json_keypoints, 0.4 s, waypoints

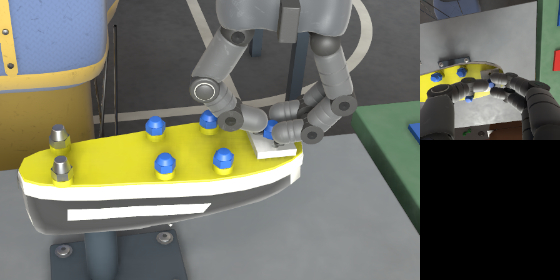R 548 332 177, 0 0 -100, 17 98 0, 2, tips 0 -14 158, 15 10 160, -15 11 161. Camera 1050 174 568, -77 16 -61, 17 99 4
{"arm": {"points": [548.2, 331.5, 297.5, 546.4, 320.6, 177.5, 550.2, 342.4, 177.5], "thumb": [0.0, -14.1, 158.2], "index": [15.2, 10.1, 160.1], "middle": [-15.2, 11.0, 160.6]}}

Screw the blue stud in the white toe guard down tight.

{"arm": {"points": [546.0, 332.2, 296.6, 539.1, 324.8, 176.6, 552.7, 339.5, 176.6], "thumb": [0.0, -11.0, 157.2], "index": [15.2, 7.4, 158.2], "middle": [-15.2, 8.1, 159.1]}}
